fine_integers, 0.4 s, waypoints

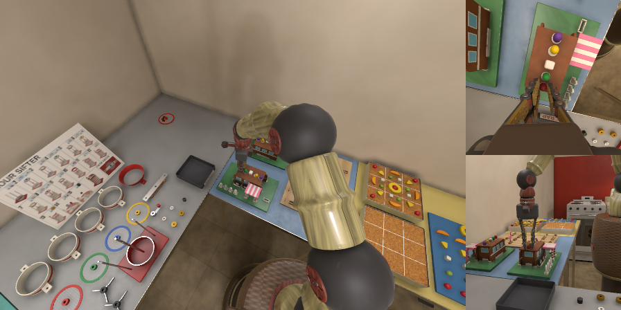R 562 274 117, 0 0 -100, -100 -5 0, 17. Base. Camera 50 211 934, 57 12 -81, 21 -98 0
56236,27396,11747,22798,-21586,43,1672,0,0,0

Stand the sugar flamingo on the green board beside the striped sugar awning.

56253,27388,12159,22810,-21599,-15,3104,11,0,1
